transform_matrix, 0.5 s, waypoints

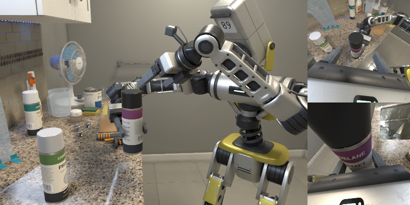R 503 -193 153, 39 83 -41, 91 -42 0, 66. L 488 -114 319, -2 -81 -59, -98 12 -13, 92. Camera 1042 359 464, -73 -63 -27, -66 76 0
right matrix: 0.174 0.905 0.387 0.503 0.372 -0.425 0.825 -0.193 0.911 0.000 -0.411 0.153; gripper: 0.066
left matrix: -0.173 -0.985 -0.023 0.488 -0.574 0.120 -0.810 -0.114 0.801 -0.127 -0.586 0.319; gripper: 0.092

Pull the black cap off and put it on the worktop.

right matrix: 0.174 0.903 0.393 0.503 0.368 -0.430 0.824 -0.194 0.913 0.001 -0.407 0.154; gripper: 0.056
left matrix: -0.059 -0.996 -0.067 0.503 -0.624 0.089 -0.777 -0.161 0.779 -0.004 -0.626 0.307
